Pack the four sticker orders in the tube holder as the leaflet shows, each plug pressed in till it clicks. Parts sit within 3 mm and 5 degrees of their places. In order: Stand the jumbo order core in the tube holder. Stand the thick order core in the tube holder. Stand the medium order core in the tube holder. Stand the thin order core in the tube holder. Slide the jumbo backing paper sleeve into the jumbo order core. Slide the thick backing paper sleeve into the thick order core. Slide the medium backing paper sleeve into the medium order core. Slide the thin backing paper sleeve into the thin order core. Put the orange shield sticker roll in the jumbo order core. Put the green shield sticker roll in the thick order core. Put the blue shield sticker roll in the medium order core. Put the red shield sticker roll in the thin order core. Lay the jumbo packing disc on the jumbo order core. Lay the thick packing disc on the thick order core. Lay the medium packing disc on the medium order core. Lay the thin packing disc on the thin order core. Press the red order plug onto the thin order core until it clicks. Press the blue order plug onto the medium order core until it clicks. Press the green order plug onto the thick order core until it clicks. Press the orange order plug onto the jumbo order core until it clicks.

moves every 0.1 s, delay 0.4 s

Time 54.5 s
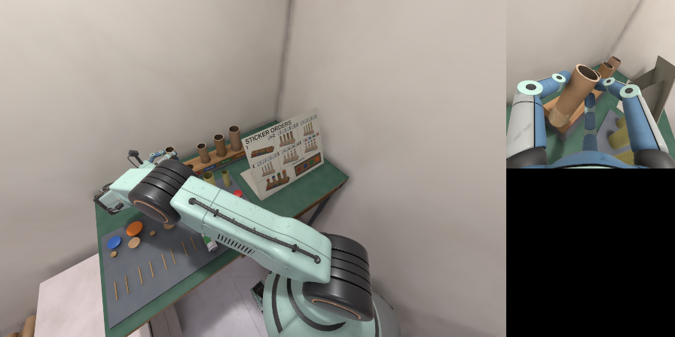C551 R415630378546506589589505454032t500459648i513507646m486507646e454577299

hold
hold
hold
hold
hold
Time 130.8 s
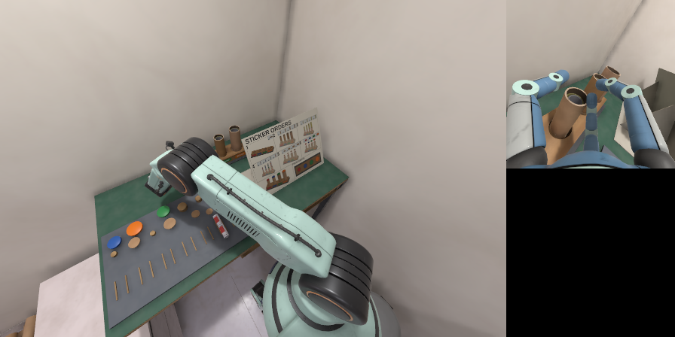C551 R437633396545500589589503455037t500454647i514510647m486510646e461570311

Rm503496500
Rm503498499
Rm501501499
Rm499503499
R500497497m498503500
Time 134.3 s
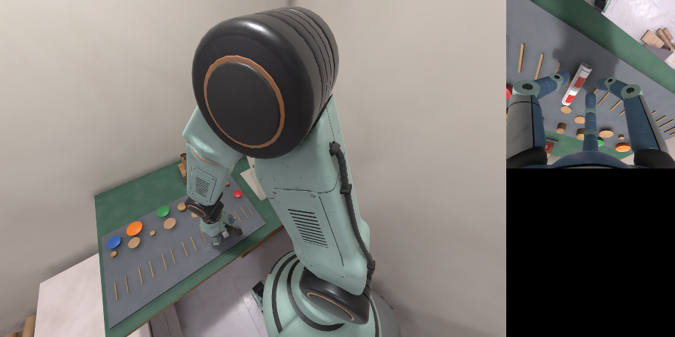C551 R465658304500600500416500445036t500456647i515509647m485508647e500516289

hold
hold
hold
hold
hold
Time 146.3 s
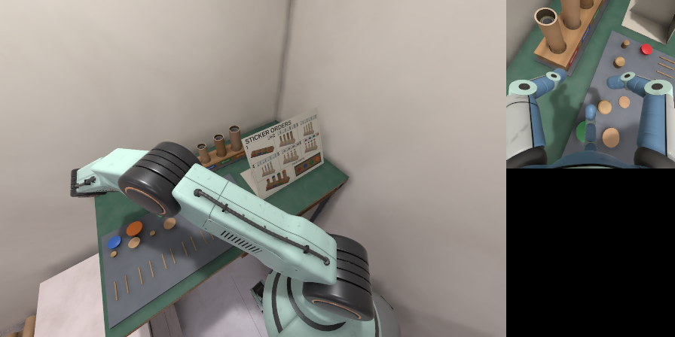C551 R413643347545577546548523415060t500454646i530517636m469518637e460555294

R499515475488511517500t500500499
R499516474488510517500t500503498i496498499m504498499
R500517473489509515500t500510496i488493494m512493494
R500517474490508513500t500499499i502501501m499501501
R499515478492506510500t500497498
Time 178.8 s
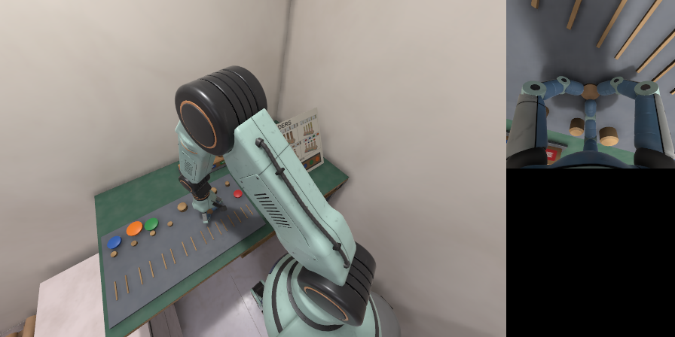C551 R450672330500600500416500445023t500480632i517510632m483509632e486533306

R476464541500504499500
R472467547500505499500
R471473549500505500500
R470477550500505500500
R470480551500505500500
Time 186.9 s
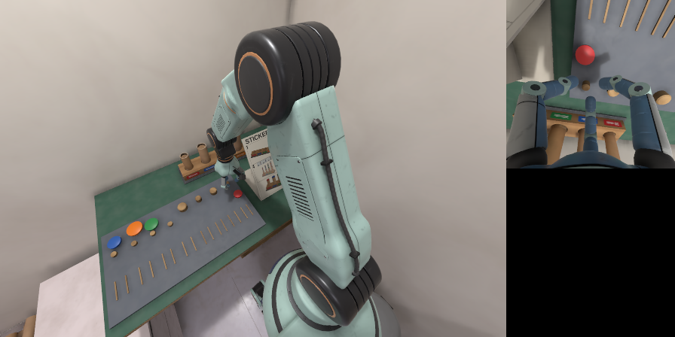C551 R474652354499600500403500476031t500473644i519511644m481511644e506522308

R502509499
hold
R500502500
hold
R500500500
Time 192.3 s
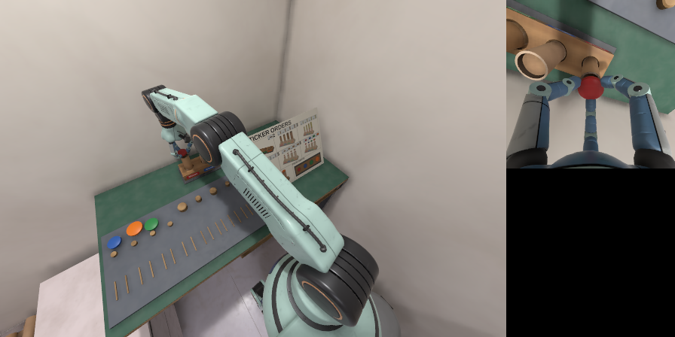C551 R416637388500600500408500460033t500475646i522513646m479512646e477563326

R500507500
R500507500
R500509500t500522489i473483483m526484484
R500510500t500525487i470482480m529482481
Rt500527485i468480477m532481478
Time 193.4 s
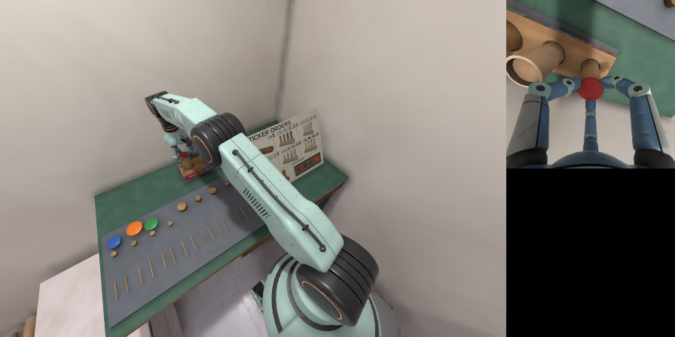C551 R416641388500600501408500460033t500476645i521513645m479512646e476564326

R501497499499500498500t500519492i477484487m523486488
hold
R500499500
hold
hold
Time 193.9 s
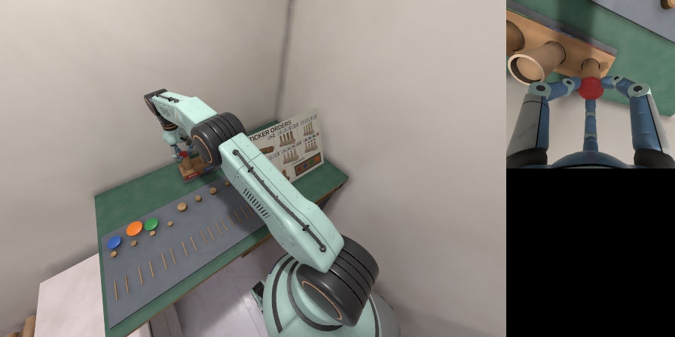C551 R416639388500600500408500460033t500475645i521513645m479512646e476565326

hold
R500502500
R500504500
R500505500
R500504500
hold
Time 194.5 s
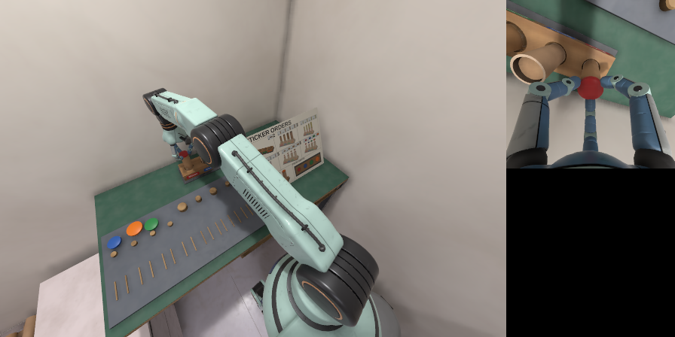C551 R417639387502600499408501460033t500475646i522512646m479511646e476566326

hold
Rt500511496i488492494m512493495
Rt500499500i499500500m501500500
Rt500498500i502501500m498501500
Rt500496500i503502500m497502500
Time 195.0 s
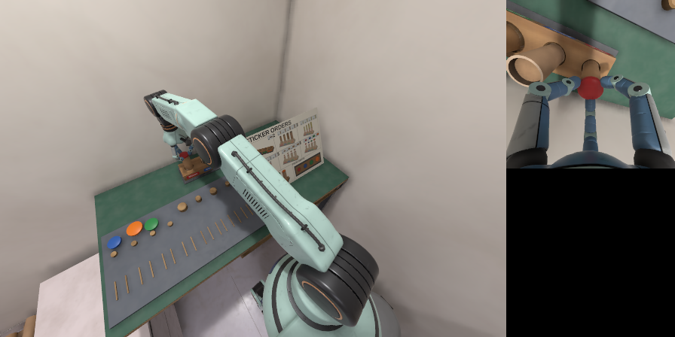C551 R416641387502600499408501460034t500474646i522513646m479512646e476566326

Rt500497500i503502500m497502500
Ri502501500
Ri502501500m497502500
Rt500499500
hold
Rt500499500
Ri501500500
Rt500499500
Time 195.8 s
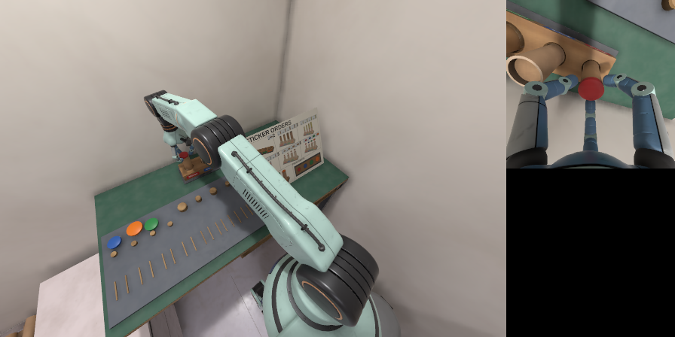C551 R417641387502600499408501460045t500469646i526515646m473515646e476566326

hold
R499493499500499500500t500496500i504502500m496503500
R498481496500498500500t500496500
R492476485500495500500
R482481469500491500500
R474491456500486500500
R471501450500483500500
R469507448500480500500
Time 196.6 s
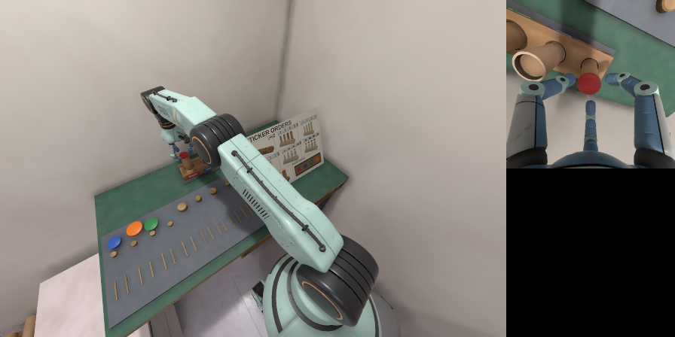C551 R415634385501600499410501457054t500465646i530517646m469518646e476563324

R469511448499478500500
R470513448499477500500
R469516448500476501500
R470516449500476501500
R470517449500476501500
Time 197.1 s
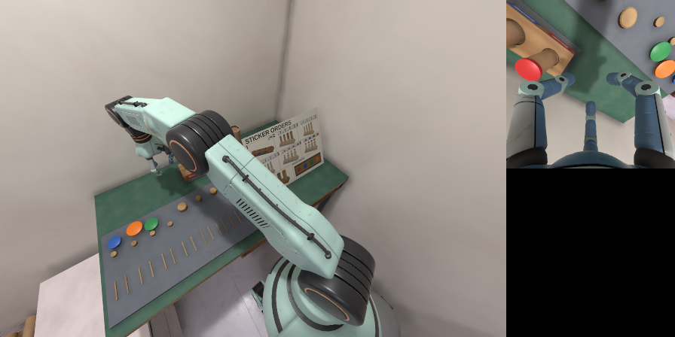C551 R399635359502600500429501430055t500464646i531517646m469518646e469555311

R470518450499476501500
R470520449499476501500
R470521450500478501500
R470521450500480501500
R473521453500484500500
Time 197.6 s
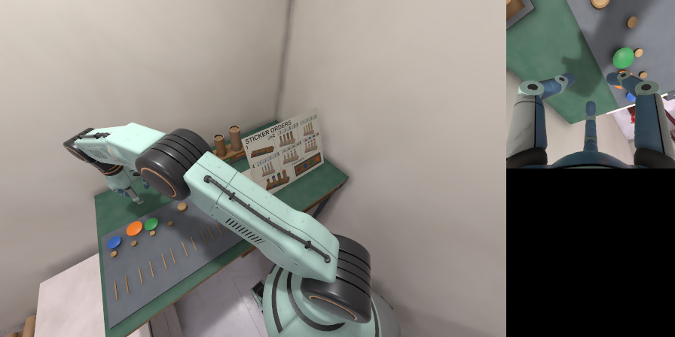C551 R384643333501600501463501407055t500464646i531517646m469518646e462557301

R475521457500487500500
R480518466500491501500
R486515476499495501500
R492509487
hold
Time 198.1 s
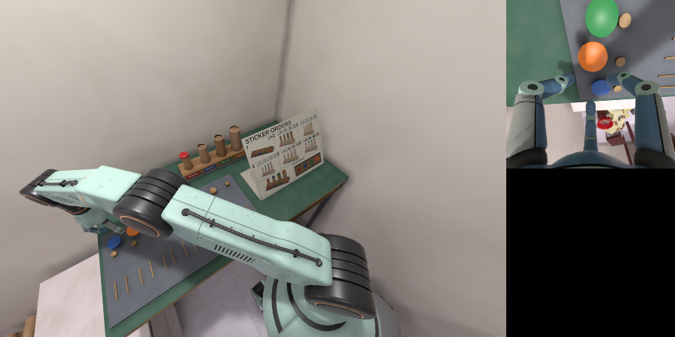C551 R367655305501600500502500400055t500464646i531517646m469518646e450574286

hold
hold
hold
R500501500
hold
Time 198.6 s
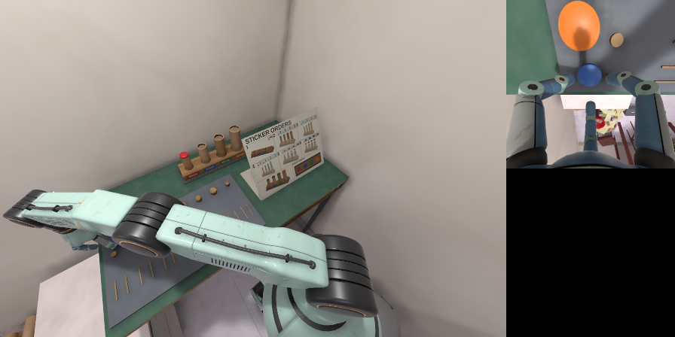C551 R363660298500600500506500400055t500464646i531517646m469518646e447581282

hold
hold
R502510502
R503520503
R502522503
R501518501
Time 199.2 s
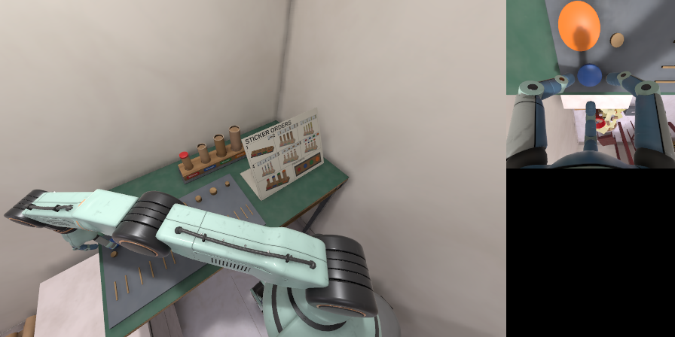C551 R363660298500600500506500400055t500464646i531517646m469518646e447581282

R500510500
hold
hold
Rt500504500i496498500m504498500
hold
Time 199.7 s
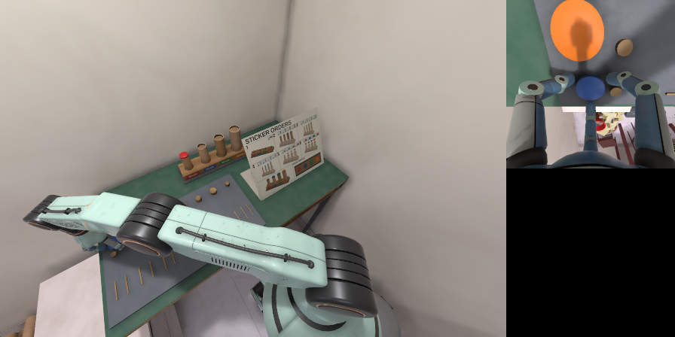C551 R364669299500600500506500400055t500464646i531517646m469518646e447584283

Rt500504500m504498500
R500501500t500504500i496498500m504497500
Rt500504500m504497500
R500500500t500504500i496498500
Rt500504499i495497499m505497499
Rt500515494i481489491m519489491
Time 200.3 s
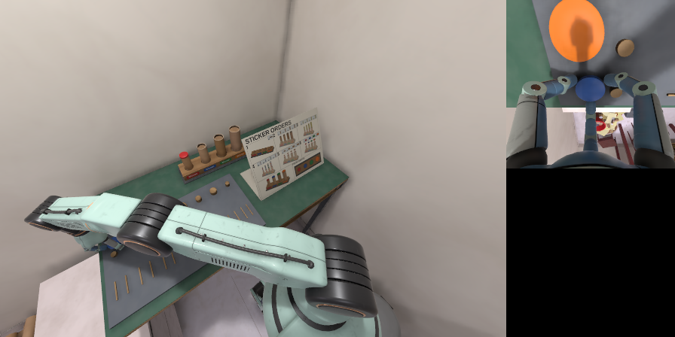C551 R364669299500600500506500400046t500469646i527515646m473516646e447584283

Rt500525488i470482482m531482481
Rt500528486i467481478m534480478
R500499501i467481479m533481479
R503491504500501500500
R507481510500503500500
R516476523500507500500t500526487
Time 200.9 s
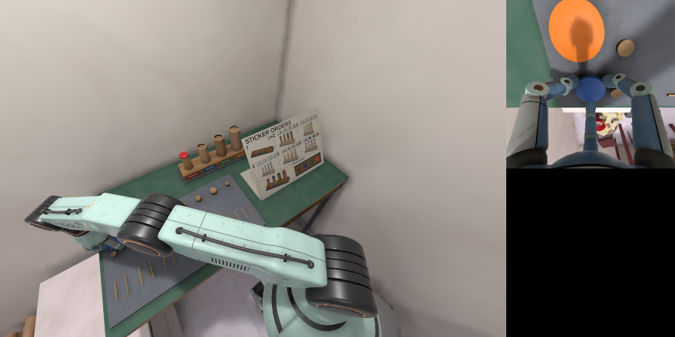C551 R364669299500600500506500400039t500472646i524514646m476514646e447584283

R524475535500511500500
R529475542500514500500
R531477544500516500500
R532478545500518499500
R531479544500520499500
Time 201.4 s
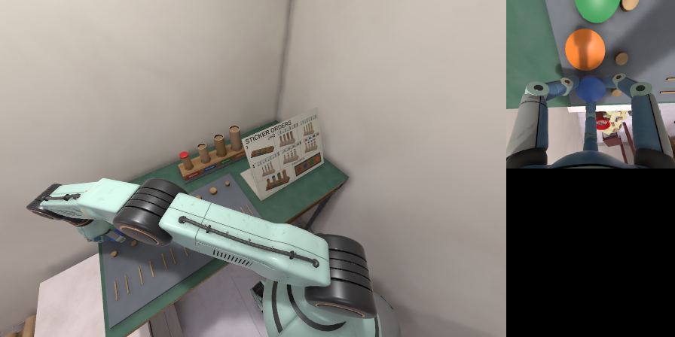C551 R371660308499600500496500400039t500473646i524514645m477514645e451570288

R531479545500521499500
R532479546500522499500
R532481545500522500500
R532481545500522500500
R532482546500523499500
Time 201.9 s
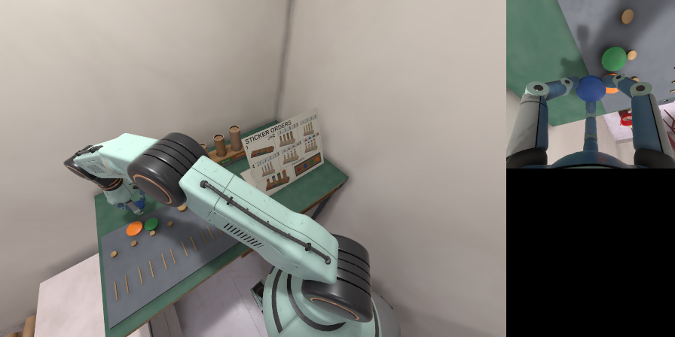C551 R388648332499600500462500408039t500473645i524514645m477514645e463555300

R532483546500523499500
R532483546500522499500
R532484546500521499500
R533486546501520500500
R533487546501519500500
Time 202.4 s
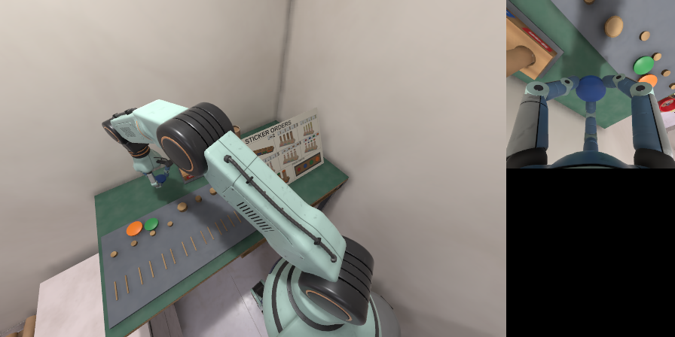C551 R404639355500600500430499429039t500473645i524514645m477514645e472549308

R533488547500517500500
R532491546500515499500i468480479m532481480
R530497542500512499500
R525502537500509500500
R517508525500505500500
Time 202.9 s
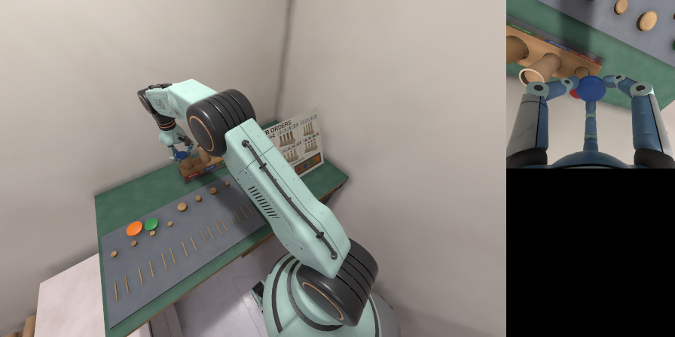C551 R423630382499600500407499463039t500473645i524514645m477514645e483549321

R509512514501502500500
R504508505
hold
hold
hold
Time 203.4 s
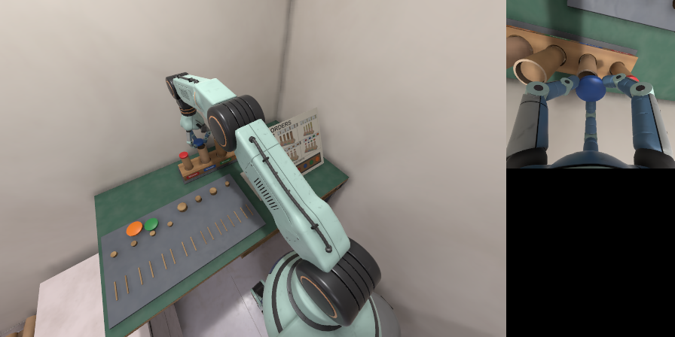C551 R435631398500600499403500477039t500473646i524514645m477514645e487556329

hold
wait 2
R500505500
R500509501
R500509501
R500506500
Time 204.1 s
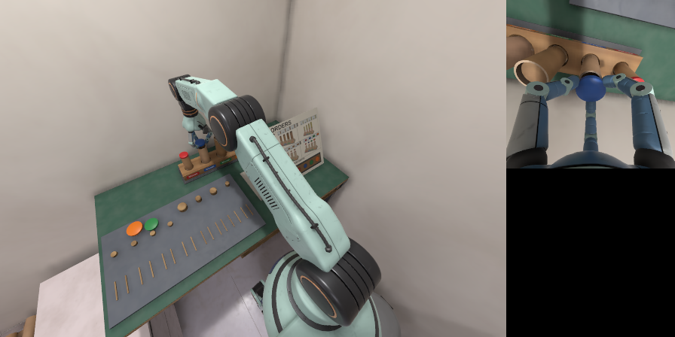C551 R435632399500600500403500477039t500473646i524514645m477514645e487556330

R500506500
R499506500
R499506500
R500507500
R500509500
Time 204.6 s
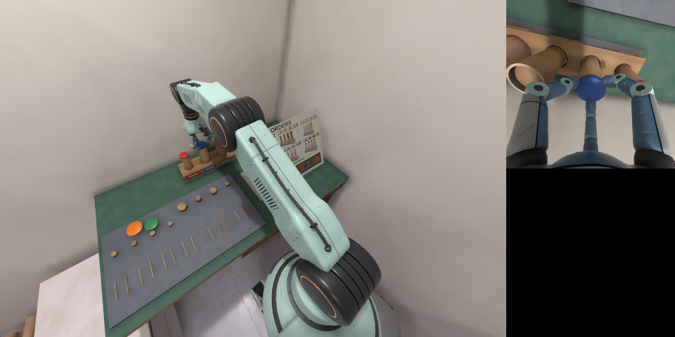C551 R435636399500600500403500477039t500473646i524514645m477514645e487557330

R500510500
R499510500
R499509500
R500505500
R500501500
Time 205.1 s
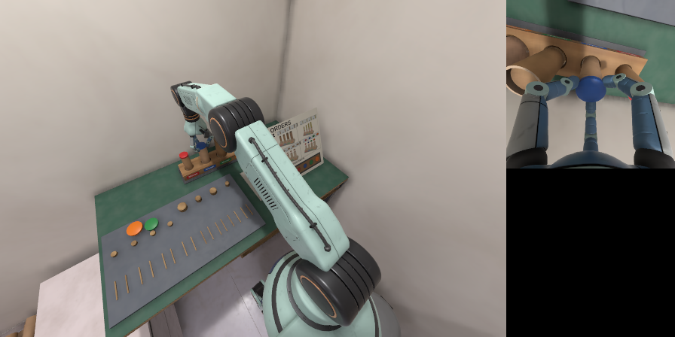C551 R435638400499600501403500477039t500473645i524514645m477514645e486558331

R499498500
R499496500
R500495500
R501496500
hold
hold
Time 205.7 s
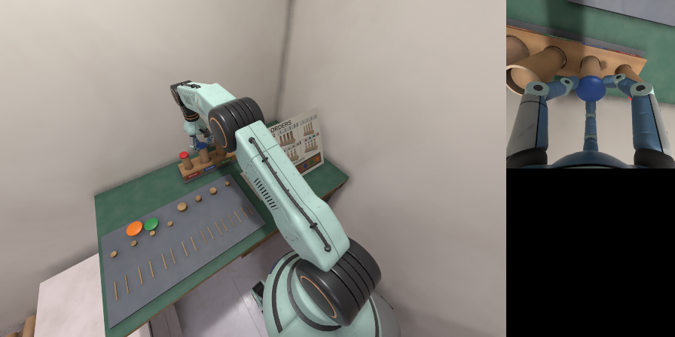C551 R435637399500600500403500477039t500473645i524514645m476514645e487557330

hold
R500502500
R500503500
R500504500
R500503500
R500502500
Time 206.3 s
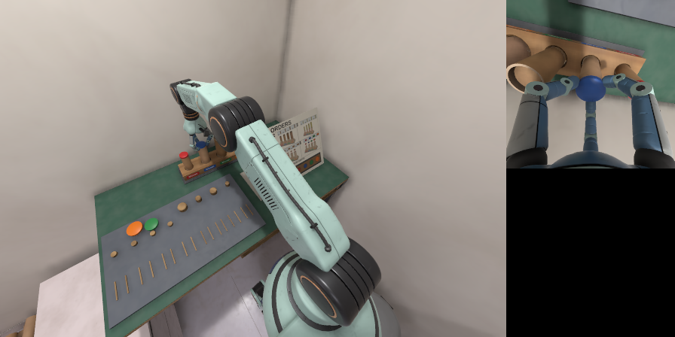C551 R435636399500600500403500477039t500473645i524514645m476514645e487557330

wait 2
Rt500514495i482490492m518490492
Rt500499500i499500500m501500500
Rt500498500i502501500m498501500
Rt500496500i503502500m497502500
Ri502501500
hold
Rm498501500
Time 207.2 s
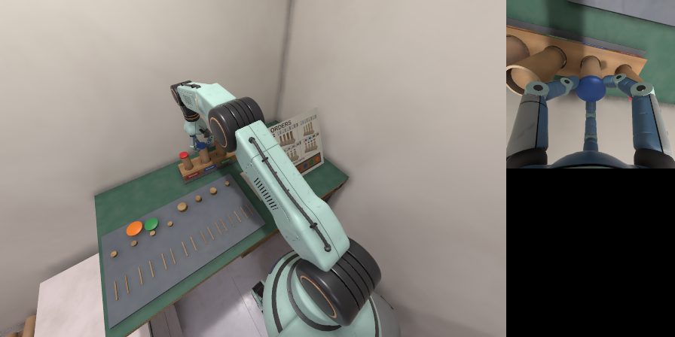C551 R435637399500600500403500477042t500471646i525515646m475515646e487557331

Rt500498500i502501500m498501500
Rt500498501i502501501m498501501
Rt500498501i502501501m498501501
hold
Rt500499500i501500500m499500500
hold
R499494499t500496500i504502500m496502500
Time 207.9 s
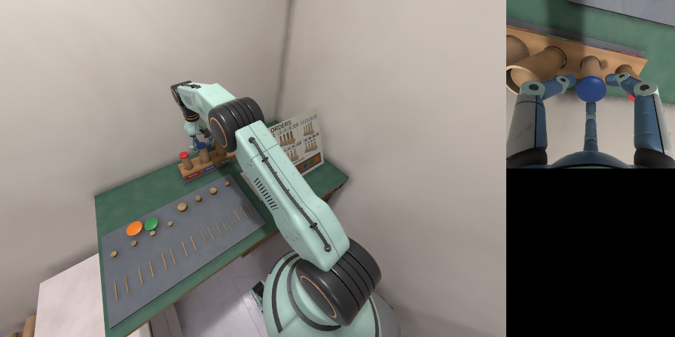C551 R435638399500600500403500477052t500466647i530517647m470518647e487557330

R499482498t500496500
R494477488
R486482473
R479492460
R475501452
R475509450
R475513451
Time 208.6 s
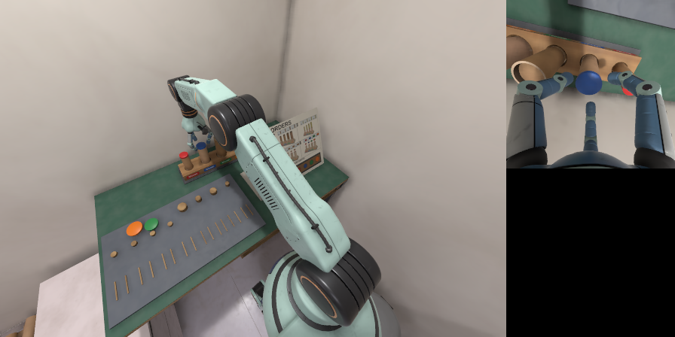C551 R433631395500600500403500477060t500462646i533519646m467519647e486552326

R474516450
R474517451499500500500
R475519451
R475520452
R475521452
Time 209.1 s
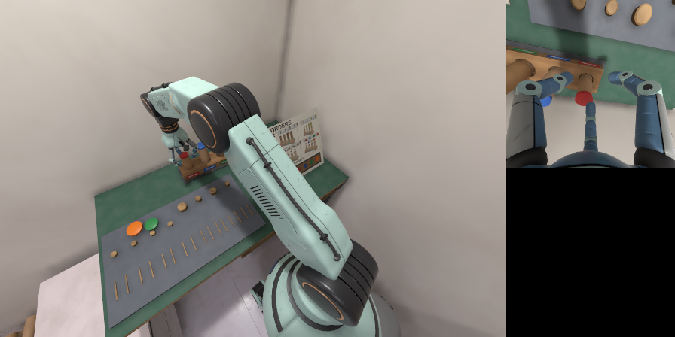C551 R421633372500600501403500477061t500461646i533519646m467520647e482543315

R475522452
R476522453
R476523453
R477523456
R480522460
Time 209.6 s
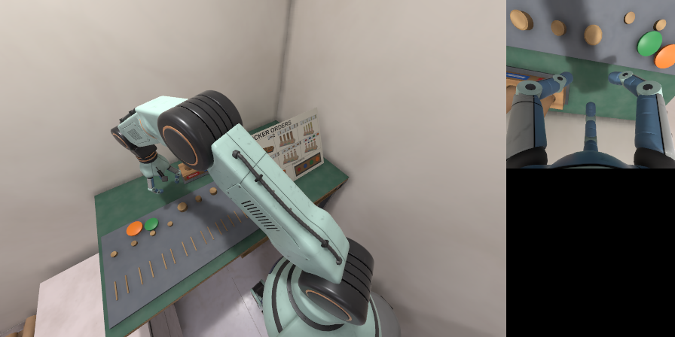C551 R406644343500600501403500477061t500461646i533519646m467520647e473543303

R484518470
R489515480
R494510489
R498504496
R500500499
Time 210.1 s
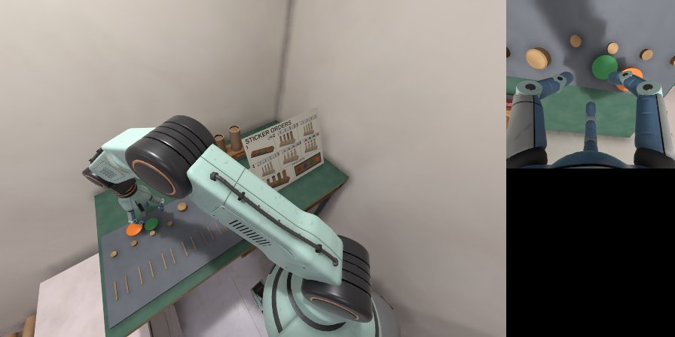C551 R394656320500600500403501477061t500461646i533519646m467520647e464549294

hold
hold
hold
hold
hold
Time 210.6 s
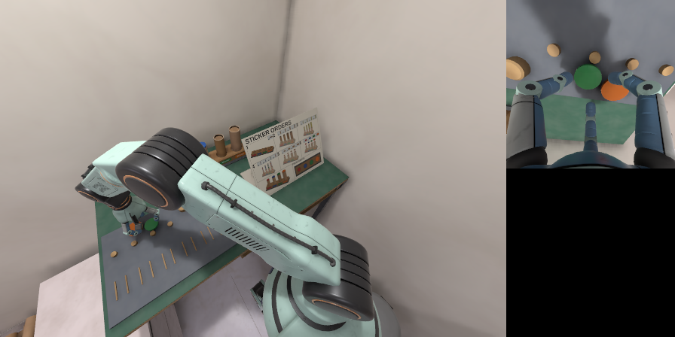C551 R392660316500600500403500477061t500461646i533519646m467520647e462551293

R502510501
R504520502
R503522501
R501518501
R500510500
R500504500
hold
